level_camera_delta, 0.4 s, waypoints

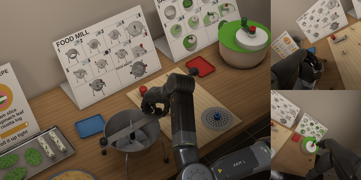R 459 907 1306, 0 100 0, -41 0 91, 96, tips 15 -12 123, 21 106 124, 4 106 125, -13 107 122, -28 104 102. L 12 1164 1088, 0 100 0, 76 0 -65, 32, tips 14 -24 124, 21 -71 126, 3 -70 125, -12 -65 122, -28 -67 110. Base. Camera 1350, -4 70 72, 100 6 0

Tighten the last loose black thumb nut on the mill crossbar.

R500500500500500500500 L500500501500404501501t501501500i500500500m500500500r500495500l500494500 B500500500
